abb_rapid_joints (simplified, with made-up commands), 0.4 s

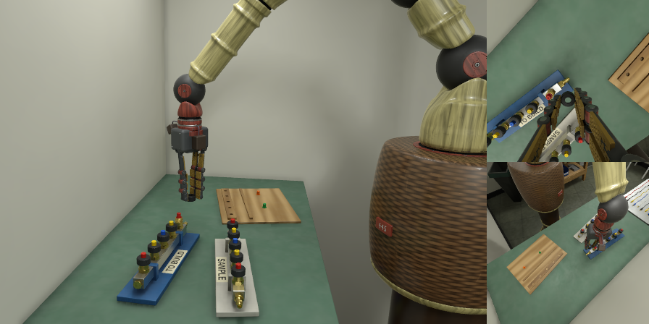R joints 27 38 32 72 -1 39 -148, 615 -296 978, -1 0 -100, -86 -52 1, 27. Torso joints 410. Base. Camera 771 769 1333, -27 -93 -24, -96 27 3
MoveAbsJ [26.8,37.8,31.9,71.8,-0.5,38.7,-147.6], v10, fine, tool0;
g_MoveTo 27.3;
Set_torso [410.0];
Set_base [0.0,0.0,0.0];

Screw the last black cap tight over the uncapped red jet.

MoveAbsJ [23.4,41.5,30.8,68.3,0.2,39.5,-162.8], v150, fine, tool0;
g_MoveTo 21.6;
Set_base [0.0,-0.2,0.0];
